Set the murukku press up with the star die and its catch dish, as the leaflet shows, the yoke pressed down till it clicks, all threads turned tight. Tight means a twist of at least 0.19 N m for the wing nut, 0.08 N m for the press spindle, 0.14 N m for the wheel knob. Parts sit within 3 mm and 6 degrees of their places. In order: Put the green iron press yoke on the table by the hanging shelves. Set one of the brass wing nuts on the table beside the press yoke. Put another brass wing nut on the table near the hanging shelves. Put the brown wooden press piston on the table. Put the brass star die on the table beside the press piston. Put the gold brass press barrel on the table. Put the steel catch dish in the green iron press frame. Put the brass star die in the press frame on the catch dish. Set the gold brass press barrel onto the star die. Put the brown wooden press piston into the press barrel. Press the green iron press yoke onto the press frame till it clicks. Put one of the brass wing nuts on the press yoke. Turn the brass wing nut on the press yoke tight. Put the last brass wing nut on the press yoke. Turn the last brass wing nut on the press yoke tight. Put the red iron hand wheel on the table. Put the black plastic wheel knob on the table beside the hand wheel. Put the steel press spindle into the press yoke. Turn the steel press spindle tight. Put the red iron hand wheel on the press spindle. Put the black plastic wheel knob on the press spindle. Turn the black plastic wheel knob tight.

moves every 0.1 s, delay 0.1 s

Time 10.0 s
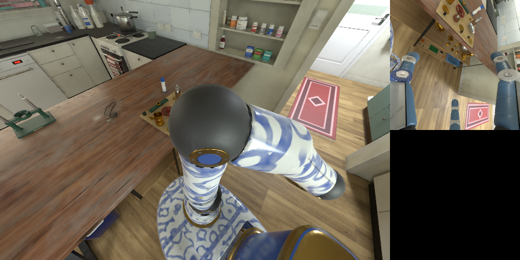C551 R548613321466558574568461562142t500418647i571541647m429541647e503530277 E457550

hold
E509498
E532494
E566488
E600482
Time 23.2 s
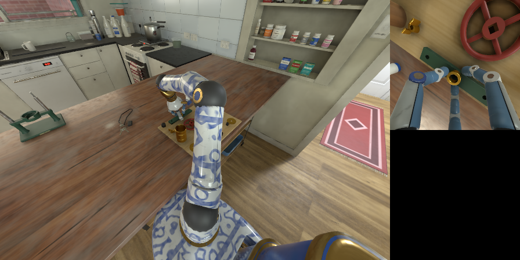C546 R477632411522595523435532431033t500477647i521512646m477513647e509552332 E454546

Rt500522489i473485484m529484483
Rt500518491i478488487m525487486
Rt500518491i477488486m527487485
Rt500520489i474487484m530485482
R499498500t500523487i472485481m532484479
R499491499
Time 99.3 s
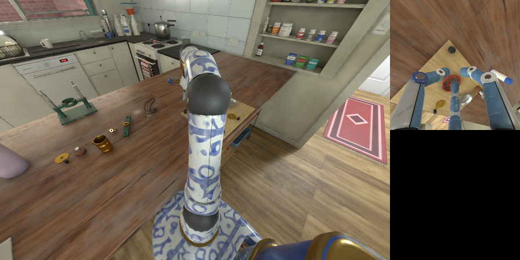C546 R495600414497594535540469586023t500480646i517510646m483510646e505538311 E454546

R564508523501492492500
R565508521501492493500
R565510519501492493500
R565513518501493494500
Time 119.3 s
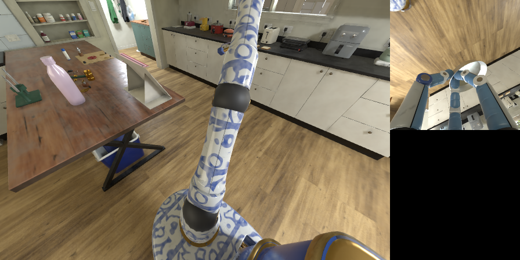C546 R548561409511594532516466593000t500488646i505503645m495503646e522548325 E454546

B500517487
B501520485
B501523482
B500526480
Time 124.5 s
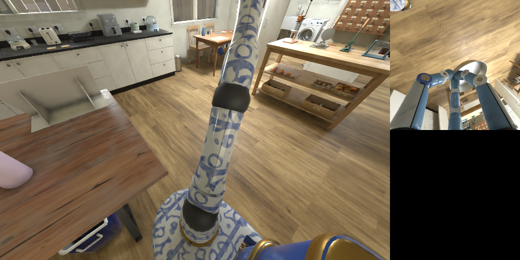C546 R548561409511594532517466593000t500488646i505503645m495503646e521548324 E454546

B501530478
B501527480
B501524482
B500521484
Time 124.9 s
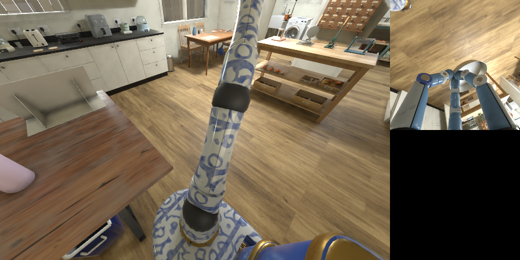C546 R548561409511594532516466593000t500488646i505503645m495503646e522548325 E454546

B500518486
B500515489
B500512491
B500509493
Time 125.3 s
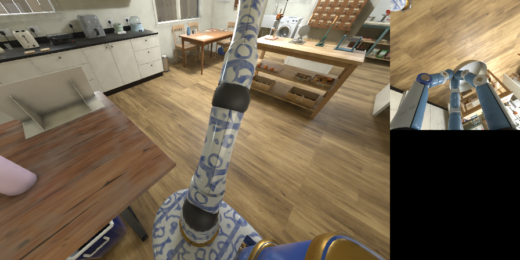C546 R548561409511594532516466593000t500488646i505503645m495503646e522548325 E454546

B500505496
B500502498
B500503500
B500508500
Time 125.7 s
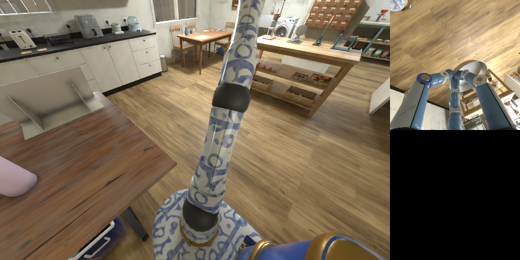C546 R548561409511594532516466593000t500488646i505503645m495503646e521548324 E454546

B501514500
B501520500
B501525500
B502531500
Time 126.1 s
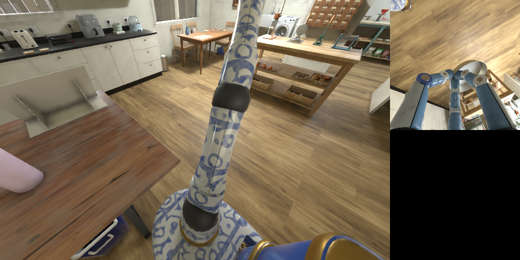C546 R548561409511594532517466593000t500488646i505503645m495503646e522548325 E454546

B502537501
B502542501
B502547500
B503551500
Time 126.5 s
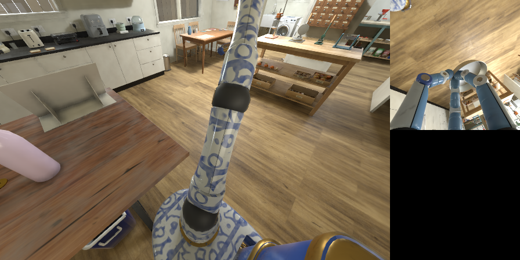C546 R548561409511594532517466593000t500488646i505503645m495503646e523548326 E454546

B503556500
B503558500
B503560500
B503563500
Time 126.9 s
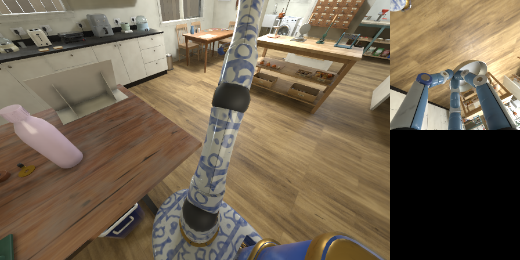C546 R548561409511594532516466593000t500488646i505503645m495503646e524548326 E454546

B503565501
B504567501
B504567500
B504567500
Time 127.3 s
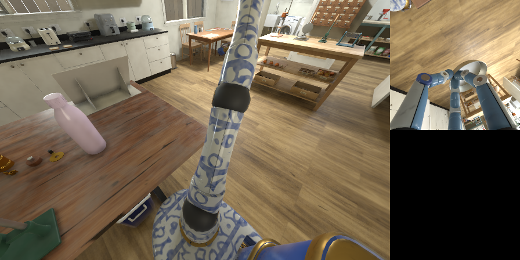C546 R548561409511594532517466593000t500488646i505503645m495503646e522548324 E454546

B503565500
B503564500
B503563500
B503560501
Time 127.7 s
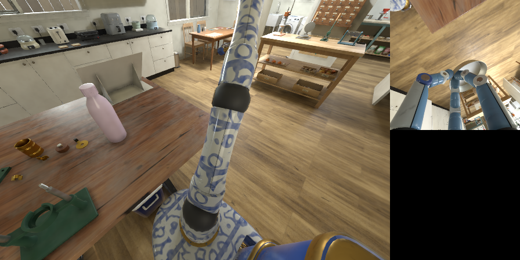C546 R548561409511594532517466593000t500488646i505503645m495503646e524548327 E454546

B503556501
B503553500
B503549500
B502545500
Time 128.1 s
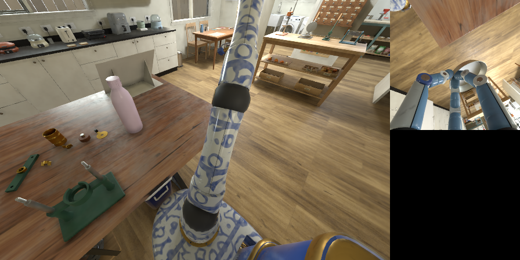C546 R548561409511594532516466593000t500488646i505503645m495503646e524548326 E454546

B502540500
B502535500
B502529500
B501523500
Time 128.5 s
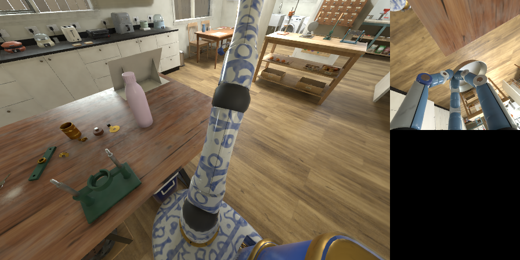C546 R548561409511594532516466593000t500488646i505503645m495503646e522548324 E454546

B500517500
B500511500
B501505500
hold
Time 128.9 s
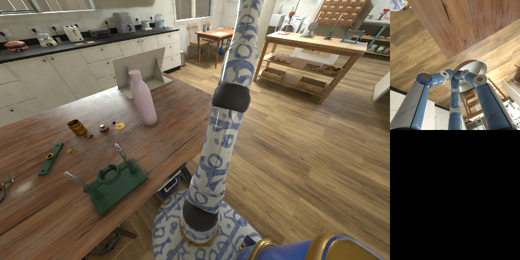C546 R548561409511594532516466593000t500488646i505503645m495503646e521548324 E454546

hold
hold
hold
hold
B502501500
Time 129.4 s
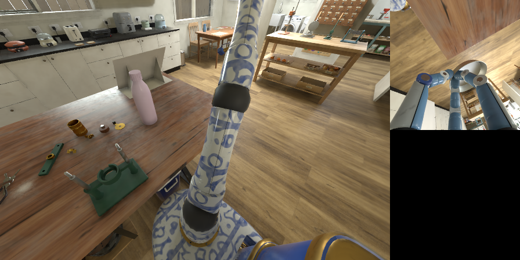C546 R548561409511594532516466593000t500488646i505503645m495503646e521548324 E454546

B510504500
B521508500
B531511500
B537514500
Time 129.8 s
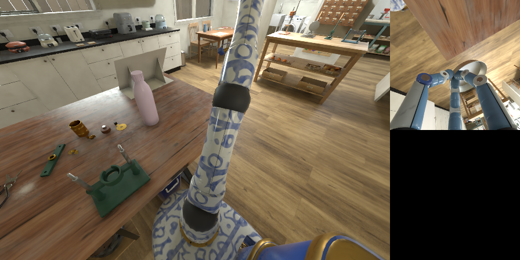C546 R548561409511594532517466593000t500488646i505503645m495503646e521548324 E454546

B538514499
B534513499
B526510500
B516506500
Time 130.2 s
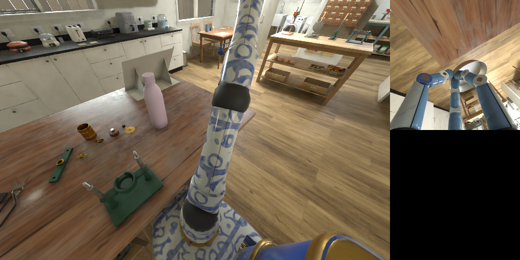C546 R548561409511594532516466593000t500488646i505503645m495503646e520548324 E454546

hold
hold
hold
hold
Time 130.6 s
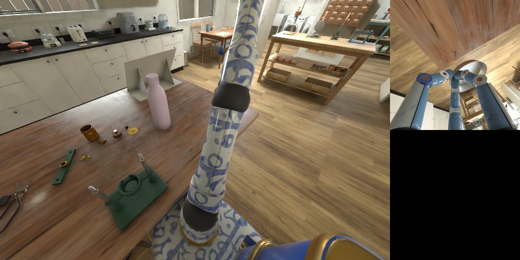C546 R548561409511594532517466593000t500488646i505503645m495503646e521548324 E454546

hold
hold
E508500
E529500
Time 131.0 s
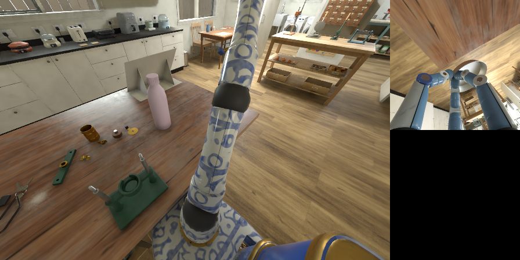C546 R548561409511594532517466593000t500488646i505503645m495503646e522548324 E454546

E561500
E595500
E623500
E639500
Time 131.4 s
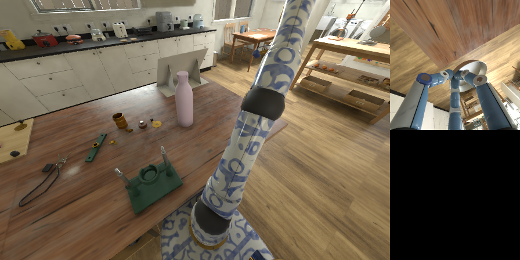C546 R593561390519594528540466585000t500488646i505503645m495503646e545548315 E469546

Ri483489487m517489487 E640500
E627500
Ri484489487m516489487 E601500
E565500
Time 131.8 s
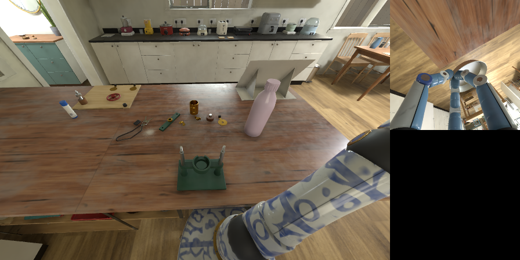C546 R665561314532594513580466550000t500488646i505503645m495503645e584548277 E501546

Ri485490487m515489487
hold
Ri486490487m514489487
hold
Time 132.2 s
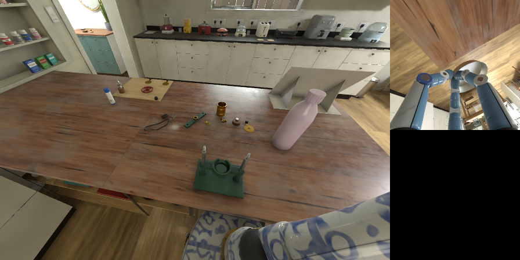C546 R676561285533594508587466536000t500488646i505503645m495503645e591548262 E511546

Ri487490488m513489488
hold
R499500500i486490489m514489488
R489502505498495500500i485490489
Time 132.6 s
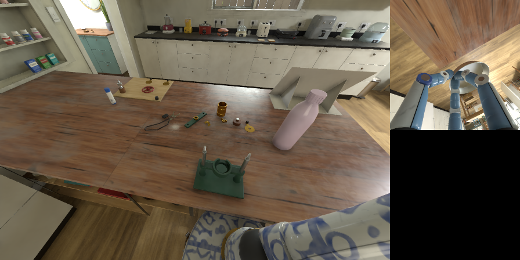C546 R677561285533594508587466536000t500488646i506503644m495503644e591548262 E511546

R475504511495489500500m515489489
R459507518492482500500i484489489m516489489
R449510523490475500500
R443513526489468501500
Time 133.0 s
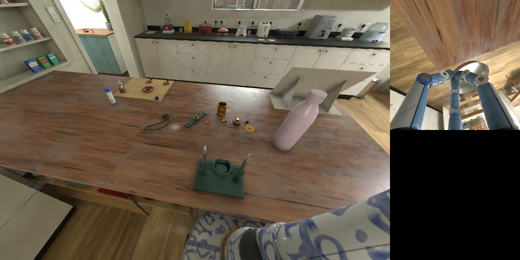C546 R664564290532595506578470555000t500488646i505503644m495504645e579540260 E511546

R442514527489463501500i483489488m517489488
R443516527490459501500
R443517527492457500500
R446518527494456499500
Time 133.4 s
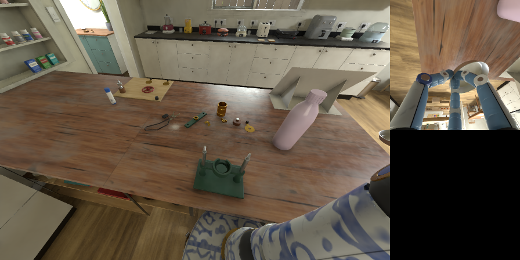C546 R640571302528596508536482591000t500488646i505503645m495504645e557533258 E511546

R449517526495455499500i482489487m518489487
R450518526494454498500
R451518526494455497500
R453518525494456496500
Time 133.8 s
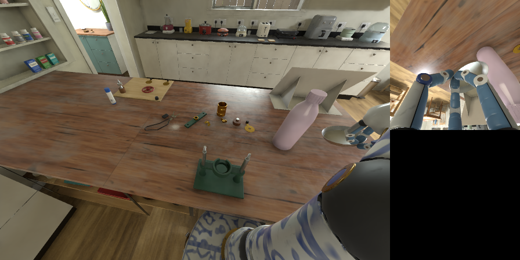C546 R616579315522596517465491593000t500488646i505503645m495504645e538531255 E511546

R454518525494455495500
R455519524494455495500e483501496
R455519525494456495500
R455520525495456494500
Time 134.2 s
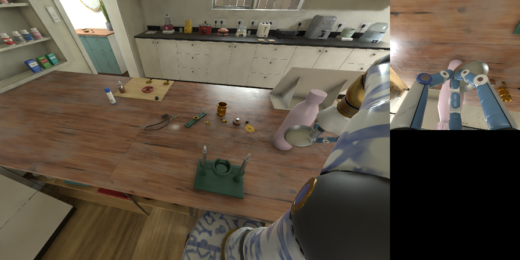C546 R599587324518596521420502560000t500488646i505503645m495504645e532532253 E511546

R454521525495455494500
R454521524493455495500
R454521525491456496500
R454522526487457498500
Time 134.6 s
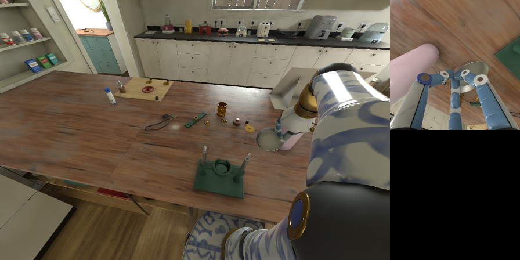C546 R580596334511597521401512498000t500488646i505503645m495504645e531532251 E511546

R454523525484458500500
R454523525481460503500
R453523524478461506500
R452526524477462509500e553522568
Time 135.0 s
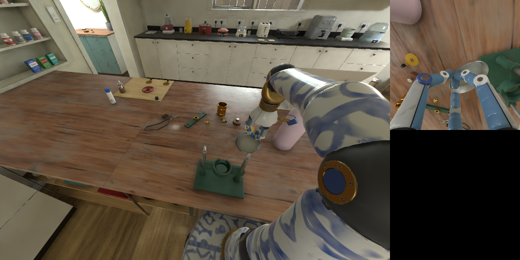C546 R558606346502600495425499434000t500488646i505503645m495504645e550533268 E511546

R451529523477464512500e544533575
R453529518480469513500
R455530512484473512500
R466528502490480510500
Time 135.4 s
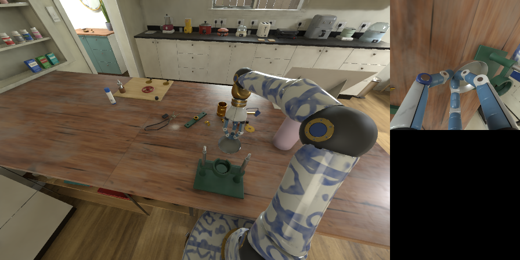C546 R540617352496595468460469414000t500488646i505503645m495504645e561544291 E511546

R478524495495487508500
R490514493498493505500
R497505497
hold
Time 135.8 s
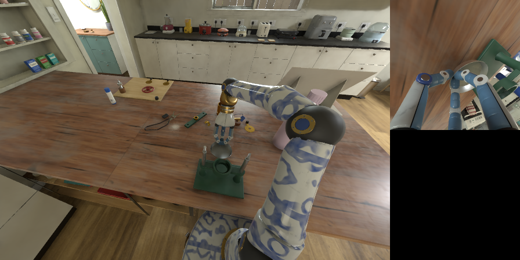C546 R531625351494591460479459411000t500488646i505503645m495504645e563550301 E511546

hold
hold
hold
hold
R499503489500501500500
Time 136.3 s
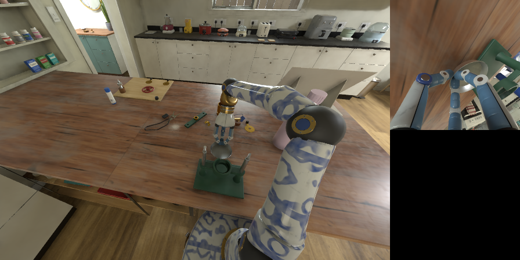C546 R532625351493591460479459411000t500488646i505503645m495504645e563550301 E511546

R499506477
R499507470500502500500
R498507471
R496505470499501499500
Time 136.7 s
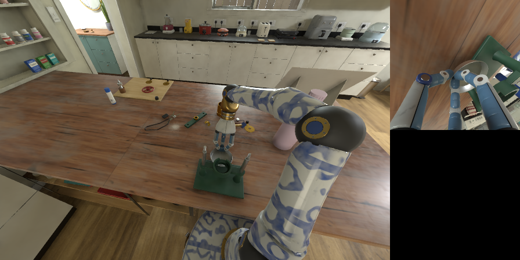C546 R531628341492591460477460411000t500488646i505503645m495504645e563546295 E511546

R495502470
R495501470
R495501472
R496502479
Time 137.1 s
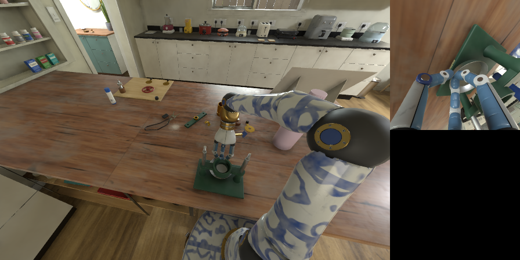C546 R529629329493591460476460412000t500488646i505503645m495504645e560540285 E511546

R497503486
hold
R499500498
hold
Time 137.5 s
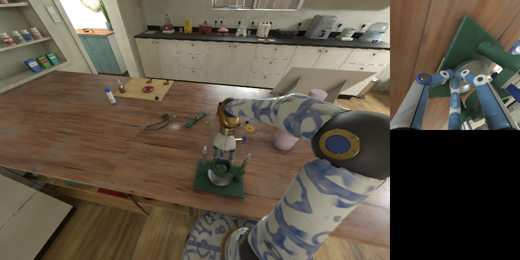C546 R528630324493591460476459412000t500488646i505503645m495504645e557538280 E511546

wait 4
R501502499
R501504499i482490488m517489488
Rt500509495i489493492m511493492
Rt500499499i502501499m498500499
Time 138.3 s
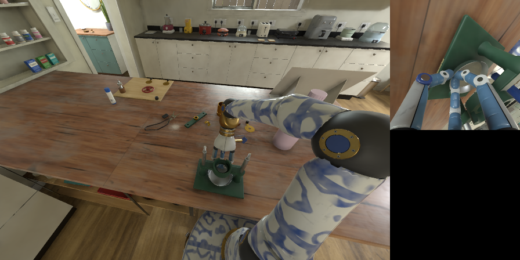C546 R528631323493591460476459412000t500489646i505503645m495504645e557538280 E511546

Rt500492501i511506501m489505501
Rt500492501i511506501m488506501
Rt500492501i510505502m489505502
Rt500492502
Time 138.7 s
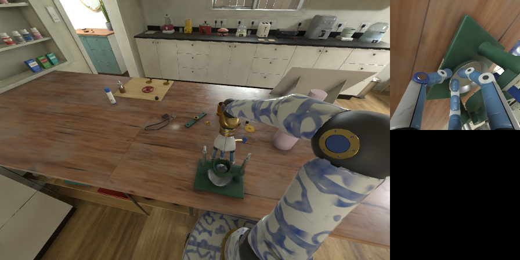C546 R528631323493591460476459412017t500484645i514509646m486509646e557538280 E511546

Rt500492503i502501501m498501501
hold
Rt500492503
R500501500
Rt500491504
R500500499t500491504
Rt500490504
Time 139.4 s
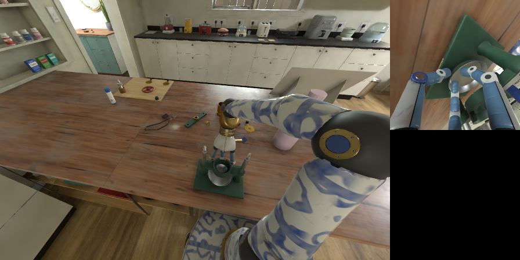C546 R528631323493591460476459412023t500482645i517510647m482510647e557538280 E511546

R500501499
hold
R500500500t500491503
R500496501
R501489503
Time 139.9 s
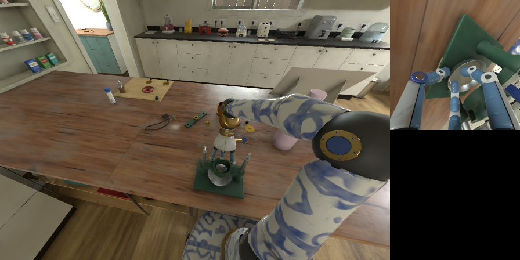C546 R528630323493591460476459412026t500479647i517510647m482510647e556537279 E511546

R502480508
R502472513t500503499
R502470515t500507498
R503474513t500507498
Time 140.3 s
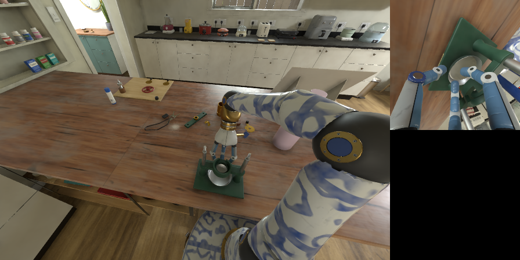C546 R528622326493591460476460412030t500473649i517510647m482510647e556537279 E511546

R502484508
hold
hold
hold
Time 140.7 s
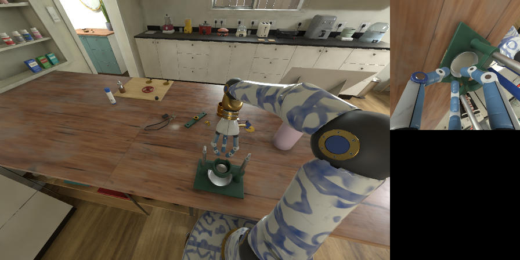C546 R529615330493591460476459412025t500480647i517510647m482510647e557537280 E511546

hold
R500499500
hold
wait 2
R502486503504503499500t500499500i501500500
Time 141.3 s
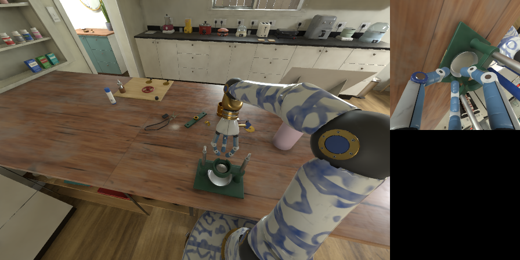C546 R529615330493591460476459412025t500480647i517510647m482510647e557537280 E511546

R504471509509507497500
R508462518520511495500
R514463529529515494500
R520468537535519495500
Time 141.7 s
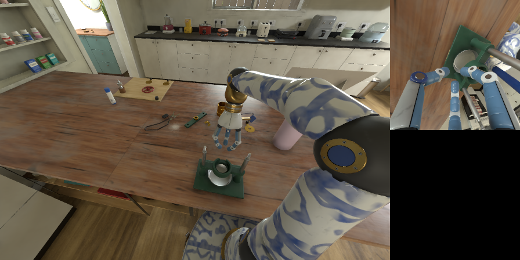C546 R531605334494596474467473410026t500479647i518510647m482510647e551534271 E511546

R525475544536522497500
R532482549529524498500
R536489551520526500500
R540498554512527503500
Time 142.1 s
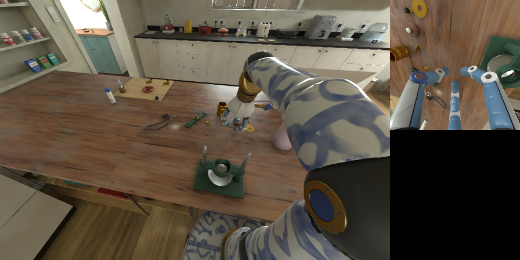C546 R544594356500597524436518425026t500479647i518510647m482510647e542532261 E511546

R539505552506527505500
R540513552501526506500
R541520551497526506500
R540528548489525506500
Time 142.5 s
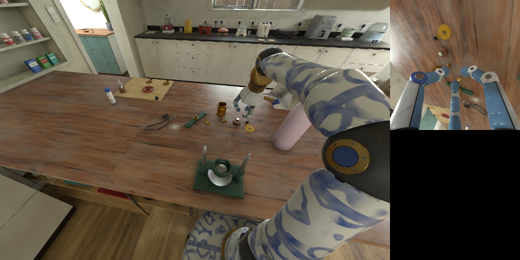C546 R558595375503595530415518451026t500479647i518510647m482510647e556536275 E511546

R537535545483523507500
R531543539482520506500
R524546530485517504500
R514542518491513501500
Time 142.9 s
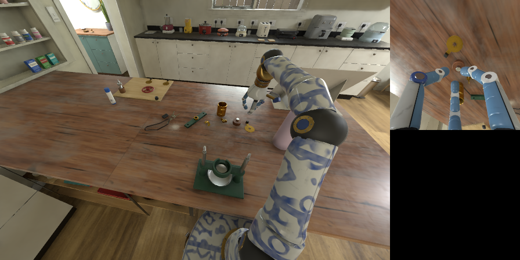C546 R573608392501600509402502480026t500479647i518510647m482510647e568557306 E511546

R507534510496508500500
R503519503499504500500
R501507501
R500502500
